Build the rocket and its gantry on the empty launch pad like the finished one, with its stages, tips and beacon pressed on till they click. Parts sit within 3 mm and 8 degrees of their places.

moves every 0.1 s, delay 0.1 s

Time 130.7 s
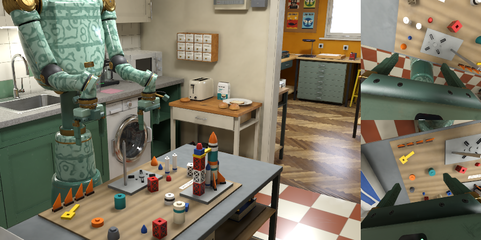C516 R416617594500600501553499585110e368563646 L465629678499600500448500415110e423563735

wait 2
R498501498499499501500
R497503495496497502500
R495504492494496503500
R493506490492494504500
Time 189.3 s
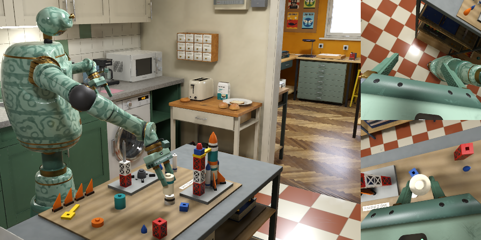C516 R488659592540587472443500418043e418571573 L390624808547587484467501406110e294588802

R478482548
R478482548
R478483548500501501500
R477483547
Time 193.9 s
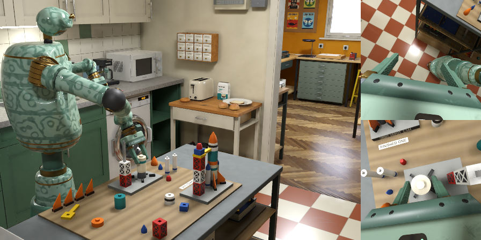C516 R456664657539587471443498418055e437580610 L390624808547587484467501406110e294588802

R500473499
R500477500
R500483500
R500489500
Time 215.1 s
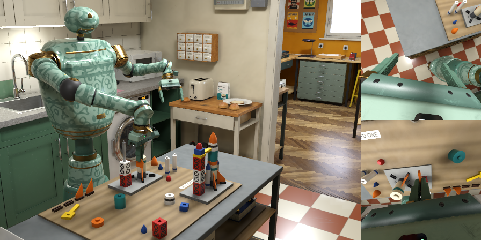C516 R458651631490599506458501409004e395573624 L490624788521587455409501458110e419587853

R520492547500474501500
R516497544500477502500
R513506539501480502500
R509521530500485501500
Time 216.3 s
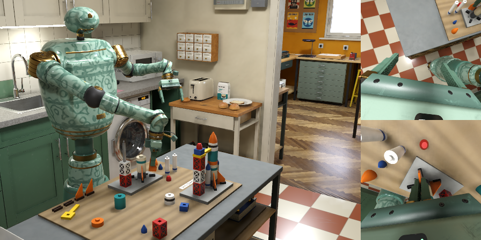C516 R467671663486599500517502401004e410587651 L490624788521587455409501458110e419587853

R498501500
hold
hold
R499501499
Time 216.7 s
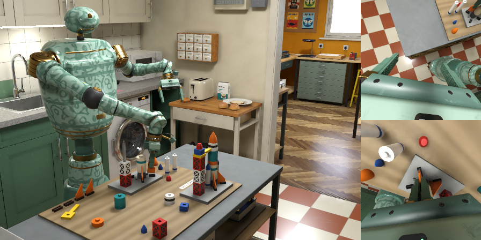C516 R466673662486599500517502401004e409588650 L490624788521587455409501458110e419587853

R498503499
R498504499
R498504500
hold
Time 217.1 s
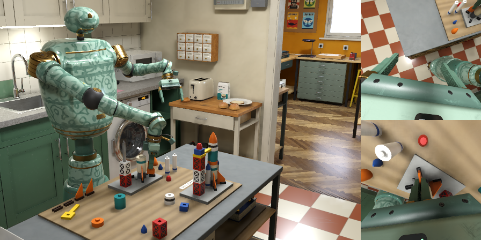C516 R465674662486599500517502401004e409589650 L490624788521587455409501458110e419587853

R499502502
hold
R499502502
hold
R499503502
R499504502
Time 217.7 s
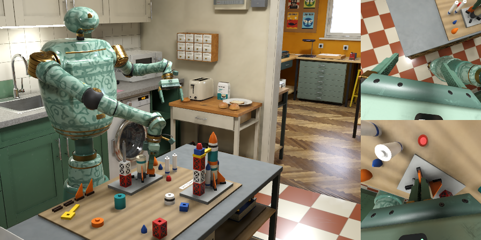C516 R465674662486599499517501401004e408589650 L490624788521587455409501458110e419587853

R499505501
hold
hold
R499501501500500500500
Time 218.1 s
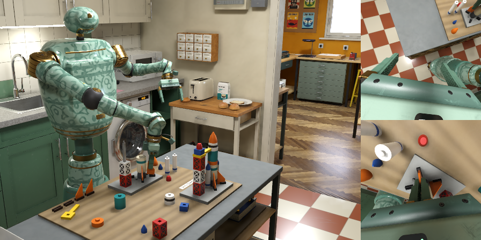C516 R465674662486599499517501401004e408589650 L490624788522587455409501458110e419587853

R499498500
hold
hold
R500501500
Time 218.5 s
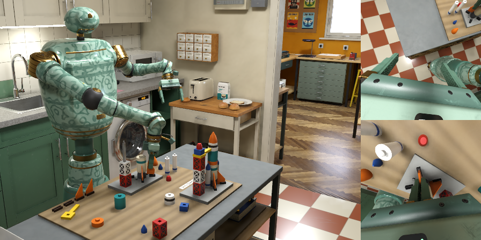C516 R465674662486599499517501401004e408589649 L490624788521587455409501458110e419587853

R500503500
R500502501
hold
R500502502
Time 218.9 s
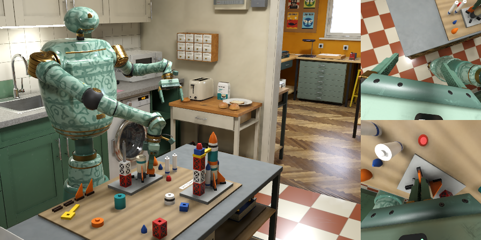C516 R465674662486599499517501401004e408589650 L490624788521587455409501458110e419587853

hold
hold
R499503502
R499504501
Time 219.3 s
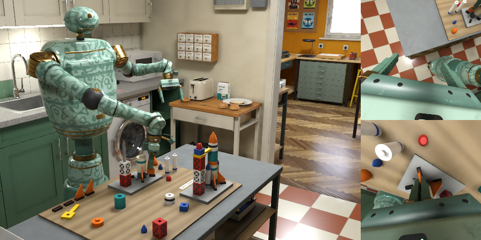C516 R465674662486599498517501401004e408589650 L490624788521587455409501458110e419587853

R500505501
R500505500501500501500
hold
hold
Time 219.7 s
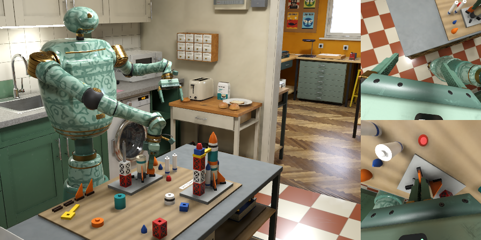C516 R465674662486599499517501401004e409589651 L490624788522587455409501458110e419587853

hold
R499501500
R499498500500500500500
hold
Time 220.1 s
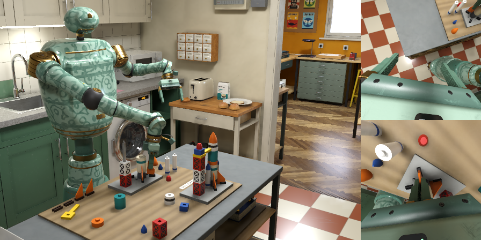C516 R465674662486599499517501401004e408589650 L490624788521587455409501458110e419587853

hold
R500501500
R500503500
hold
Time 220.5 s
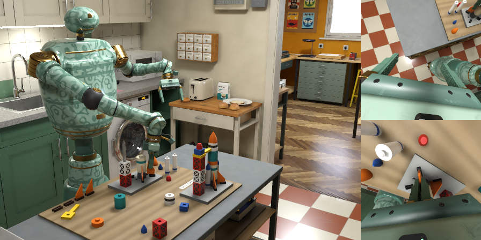C516 R465674662486599499517501401004e408589650 L490624788521587455409501458110e419587853

R500500501
R499500502
hold
hold
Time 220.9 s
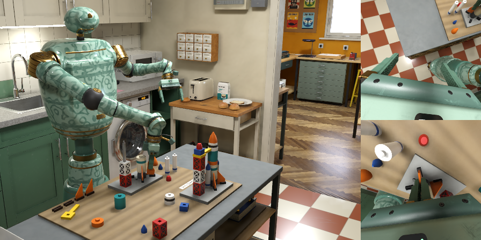C516 R465675662486599498517501401004e408589651 L490624788521587455409501458110e419587853

R500501502501500500500
R500502501
R500502500
hold
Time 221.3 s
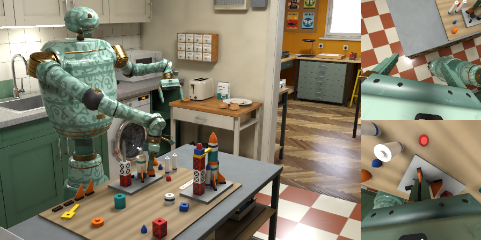C516 R465675662486599499517501401004e408589651 L490624788521587455409501458110e419587853

hold
hold
R499502500501500496500
R498504500502500492500
R497505499502500491500
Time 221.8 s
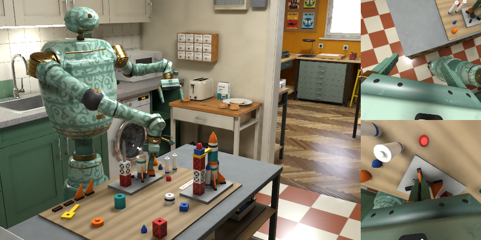C516 R465676662488599499517501401004e408590649 L490624788521587455409501458110e419587853

R497504500502500492511
R499502500501500495500
hold
hold
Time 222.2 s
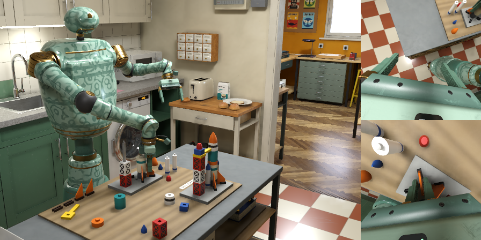C516 R464677662499600502517502401015e403590642 L490624788521587455409501458110e419587853

R500498500
R503491501e504492499
R506483501
R507474500
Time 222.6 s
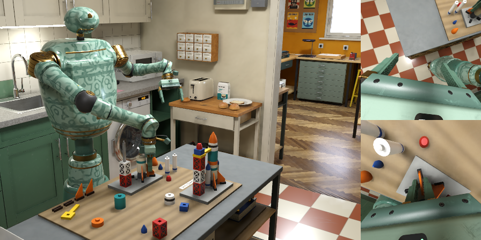C516 R465676662499600502517502401015e403589641 L490624788521587455409501458110e419587853

R504468498500501500500
R499462492500506500500
R495460484500511500500
R489468472500519500500
